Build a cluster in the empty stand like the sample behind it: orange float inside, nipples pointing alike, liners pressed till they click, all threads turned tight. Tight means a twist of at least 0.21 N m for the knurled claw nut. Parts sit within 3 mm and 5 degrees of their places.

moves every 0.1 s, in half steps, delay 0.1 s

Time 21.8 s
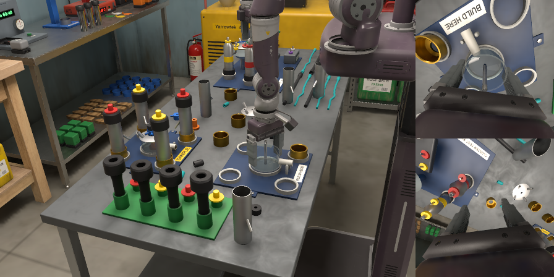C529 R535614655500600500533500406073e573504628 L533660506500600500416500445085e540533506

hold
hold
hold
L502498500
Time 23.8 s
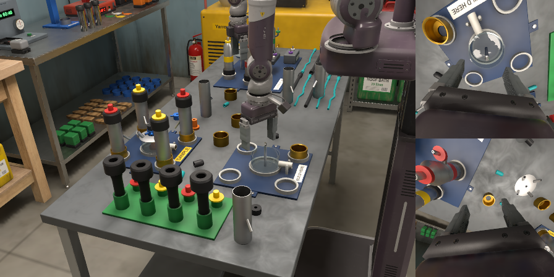C529 R522633647501600500532499405073e559523627 L526648516500600500417500445082e539523516

R458590475 L440500583502498500496
R471570482 L449500575
R488544490 L456500563
R495528495 L461500556500500502495
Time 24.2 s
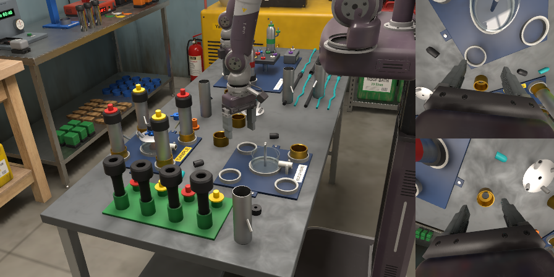C529 R514650643501600500532499405073e554537625 L514648532500600500417500444078e536526526

R497516497 L467498546
L475500536502498500500
L478500531
L480500531
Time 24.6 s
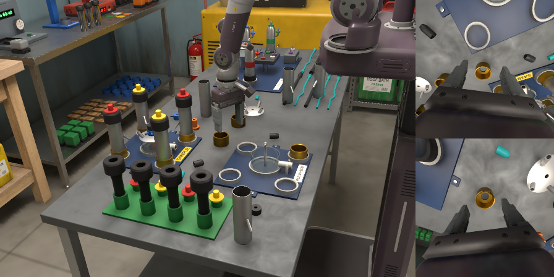C529 R514653642500600500533500405073e553540625 L507649541501600500418500443073e534528530

L480500531
L481508527
L484518522
L492516512
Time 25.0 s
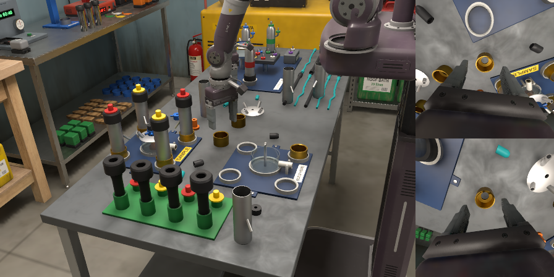C529 R514653642500600500532500405073e553539625 L502650547501600500418500443073e532532534

hold
L500498500
hold
hold
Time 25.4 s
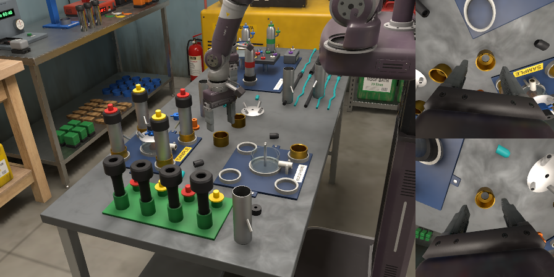C529 R514653642500600500532500405073e553539625 L501652549500600500418500443073e532533534

R502498500
hold
L502500500
L502518498
L499536496
L499542496
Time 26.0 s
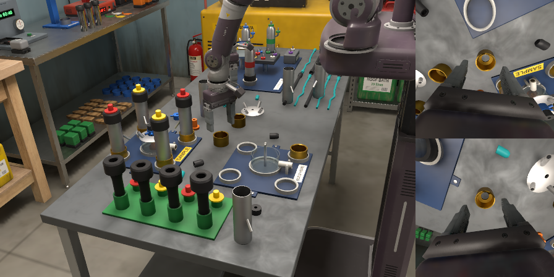C529 R514653642500600500532500405073e553539625 L501655548501600500418500443073e531537535

L500538498500500502500
L502532500
L504526499500500502474
L502514500
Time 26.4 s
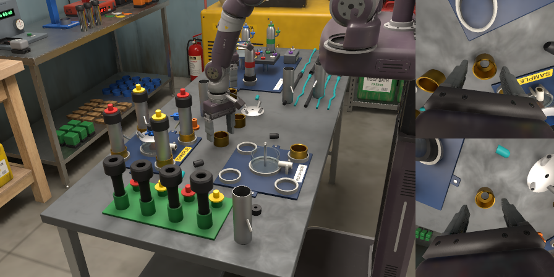C529 R514653642500600500532500405073e553539625 L501663548500600500418500443073e530543535

L502506500
hold
hold
L502502500500500500495
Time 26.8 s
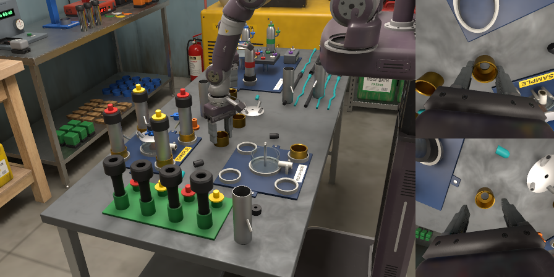C529 R514653642500600500532500405073e553540625 L501664548500600500418500443051e529544535

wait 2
L502482500
L503460497
L512436489
L526424480
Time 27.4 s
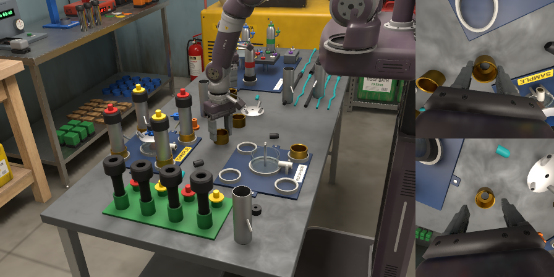C529 R513653643500600500532500405073e553539625 L501659548500600500418500443051e531537534

L548438465
L567462450
L573476443
L568484446
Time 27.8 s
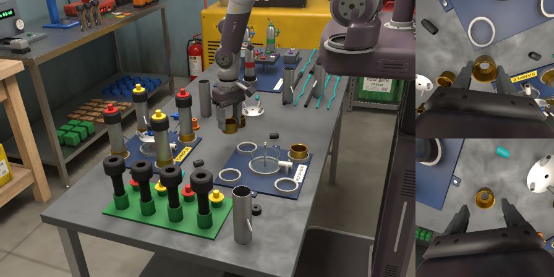C529 R514653642500600500532500405073e553539625 L512648540499600501418500443051e537525529

L551500460
L532514477
L514512491
hold
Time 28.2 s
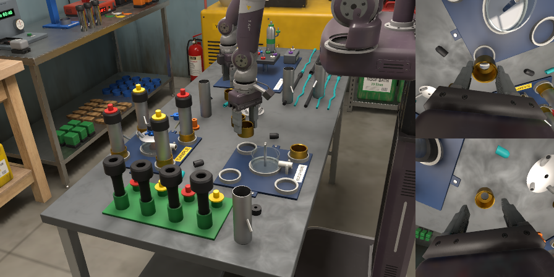C529 R514653642500600500532500405073e553540625 L522649532500600500418500443051e539524526

hold
hold
L503500497
L503520497
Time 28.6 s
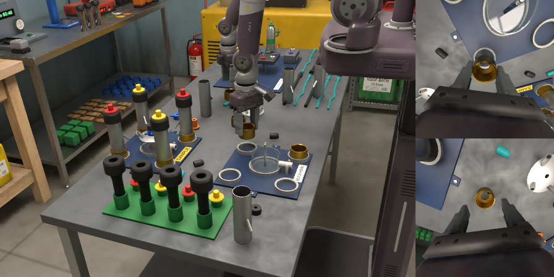C529 R514653642500600500532500405073e553539625 L522649532500600500418500443051e539524526

L502540500
L502544500
L502538500
L502532500
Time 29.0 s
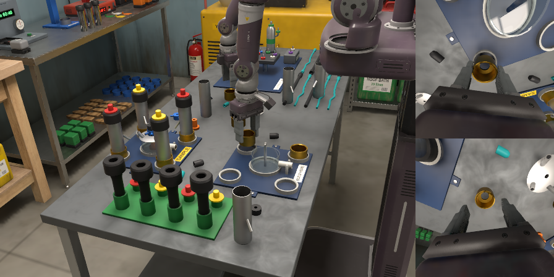C529 R514653642500600500532500405073e553539625 L522658532500600500418500443051e536533527

L502524500
L503512497
hold
hold
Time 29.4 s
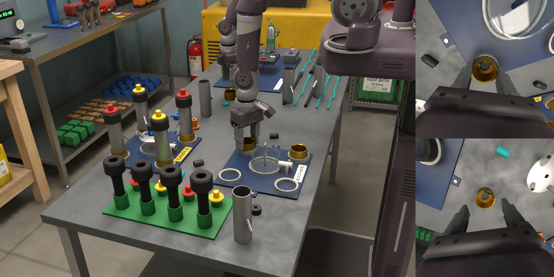C529 R514653642500600500532500405073e553539625 L522662532500600500418500443051e535536528

L502498500
hold
hold
hold
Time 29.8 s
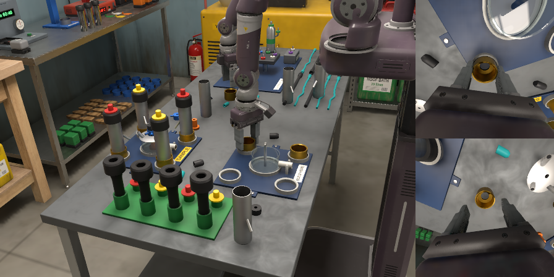C529 R514653642500600500532500405073e553539625 L522662532500600500418500443051e535536528

R504520499 L502498500500500500513
R504542499
R502546500
R502538500
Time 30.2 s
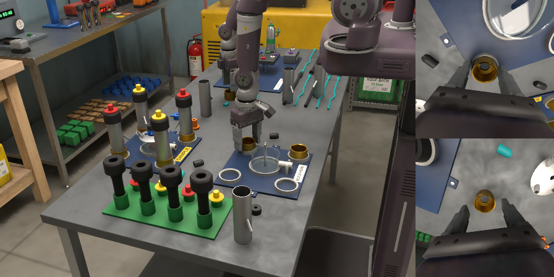C529 R514660642500600500532500405073e552546625 L522662532500600500418500443064e535536528

R502532500
R502526500502500502474
R502516498
R502504498500500500500
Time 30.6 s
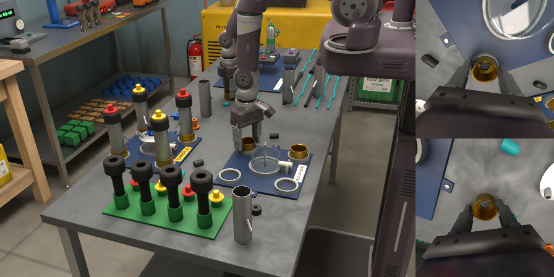C529 R514665642500600501533501405052e552551625 L522662532500600500418500443064e535536528

hold
hold
R502504500500500500494 L500478500
L499456504500500500497
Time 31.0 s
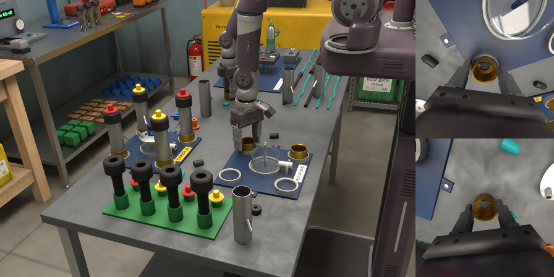C529 R514665642500600500533500405052e552551625 L522660532500600500418500443064e535535528

L490444529
L479446556500500500494
L468462579
L460484589500500500496
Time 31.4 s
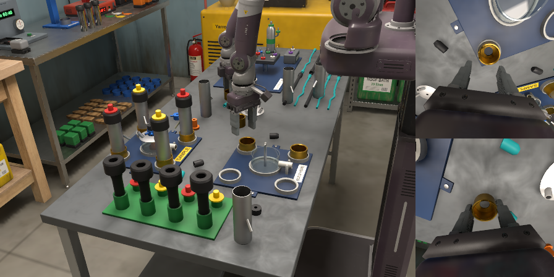C529 R514665642500600500533500405052e552552625 L518650543499600500418499443057e538527533

L452494590
L443494586502500500496
L436494580
L430494573502500500496
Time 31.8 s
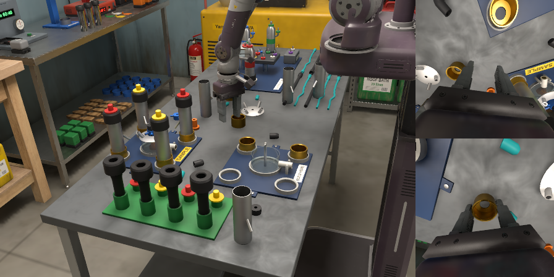C529 R514665642500600500533500406052e552551625 L506649561500600500418500443049e535532542

L422494566
L417496559500500500496
L413496550
L415496543
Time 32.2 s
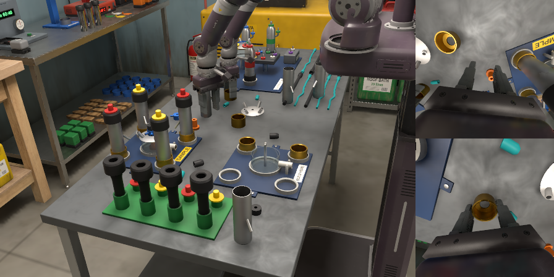C529 R514665642500600500533500405052e552551625 L488648574501600499418500443041e529542547

L437508528
L465518516
L485514505
R504502499 L496504501
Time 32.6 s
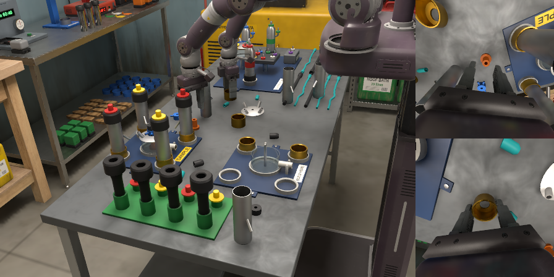C529 R514665642500600500533500405052e552551625 L479651579501600500418500443041e525552549

hold
hold
L500516498
L498532498
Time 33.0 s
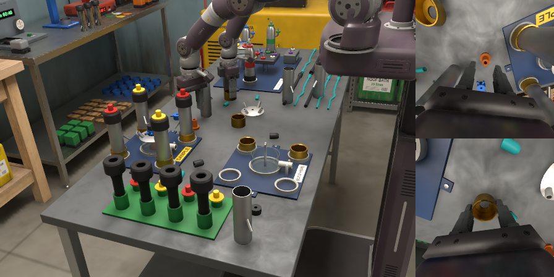C529 R514665642500600500533500405052e552551625 L478652579500600500418500443041e525553549

L498538498
L500534498500500502500
L502532498
L500526500
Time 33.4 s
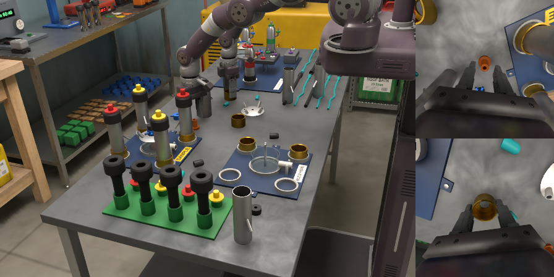C529 R514665642500600500533500405052e552551626 L477660579500600500418500443041e525561549

L502524500
L502520500502500500473
L502512500
L502504498500500502500
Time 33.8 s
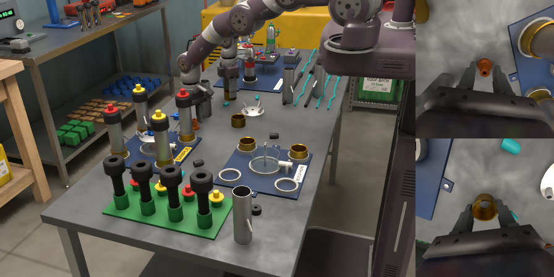C529 R514665642500600500533500405052e552551626 L477665579500600500418501443018e525566549

hold
hold
L502500500500500500495
hold
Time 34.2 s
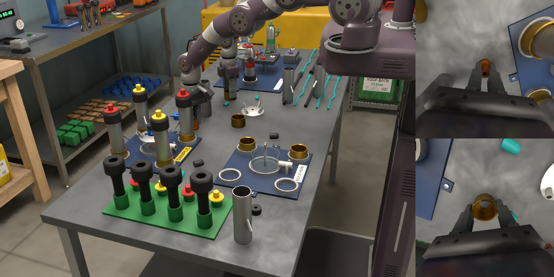C529 R514665642500600500533500405052e552551626 L477665579500600500418500443018e525566549

hold
hold
L502474500
R503498497 L502446498
R503480497 L500414492
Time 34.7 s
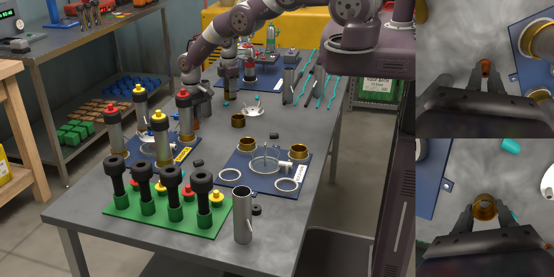C529 R514665642500600500533500405052e552551625 L477661579499600501418500443018e525560549

R505456495 L501396485
R499430478 L499386476
R498424453500502500500 L497388466
R493444424 L493388461
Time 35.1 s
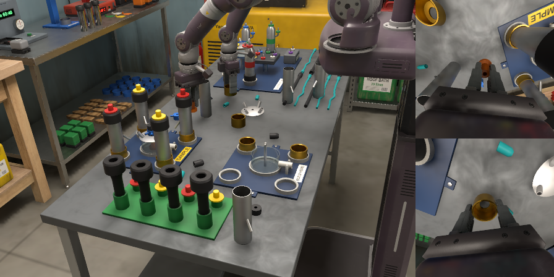C529 R514656640500600500532501405052e552539622 L477640575499600501418499443018e525538545

R489472404500502500500 L493392459
R487486396500502500500 L493396450
R489488394498502500500 L493406440
R491490393498504500500 L497432421
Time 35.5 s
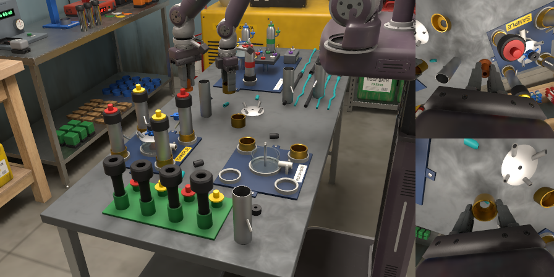C529 R511650620500600501531501405052e550534609 L475618566499600501418500443018e528521538

R491490393 L503462401
R489490394500502500500 L510486389
R487490394500502500500 L519500389
R489490394498504500500 L534508392
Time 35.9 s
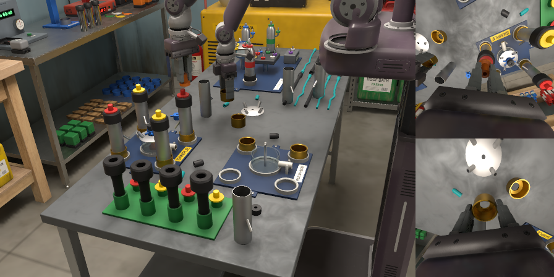C529 R508649597500600501529501404052e549533594 L476611545499600501418500443018e530512526

R489490396 L549512397498500498500
R489490396498502500500 L561514405
R489490396498502500500 L569516411
R490490398498502500500 L578516417
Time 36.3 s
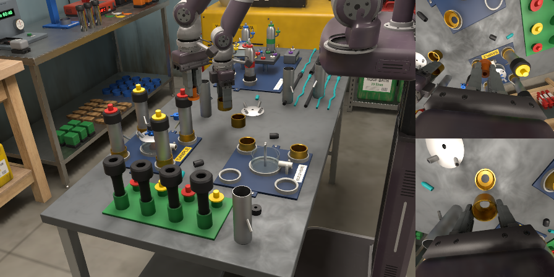C529 R505647575500600501526501404052e549535580 L486614524500600501418500443018e536507515

R492492406498502500500 L586514426
R495502429 L592512433
R497514458500502502500 L591514441
R500512484 L569520458
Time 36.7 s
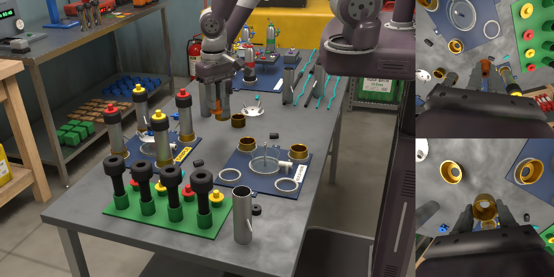C529 R504648557500600501525500403052e550540571 L504618508499600501418500443018e544502507

R500502498498500500500 L542524476
L520516489
hold
hold
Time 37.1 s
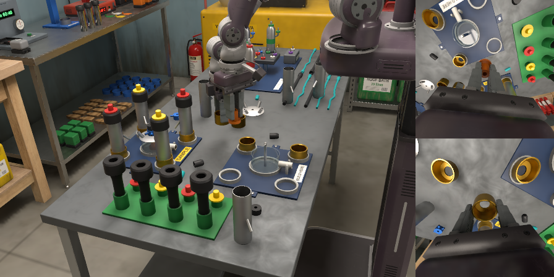C529 R503649556500600500525500403052e550541571 L511622503500600500418500443018e545503506

R504496499 L504498501
hold
hold
hold
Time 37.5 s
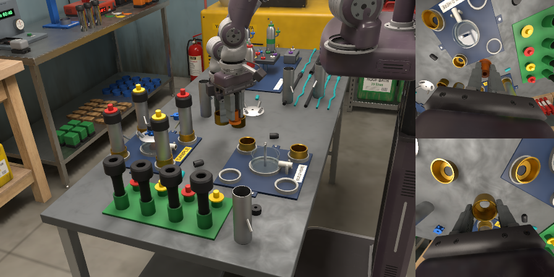C529 R503649556500600500525500403052e550541571 L511622503500600500418500443018e545503506

R503498503 L503498503
hold
R504496501 L504498501
hold
hold
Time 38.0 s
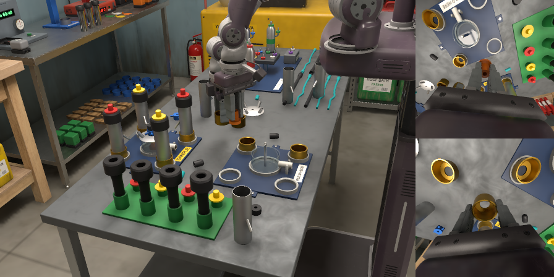C529 R503649556500600500525500403052e550541571 L512622504500600500418500443018e545503506

B499503500
B495511500
B489523499
B483534499
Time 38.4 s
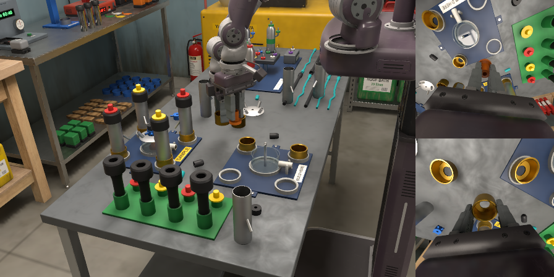C529 R503649554500600499525499403052e550541566 L512622501500600500418500443018e545503500

B479544499
B476552499
B474556499
B472557499
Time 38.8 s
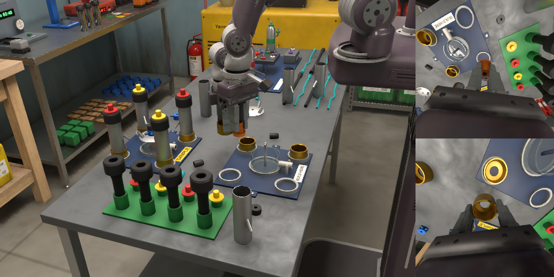C529 R505649531500600500525500403052e552541543 L513622479500600500418500443018e546503477

B473556499
B475552499
B479545499
B483536499
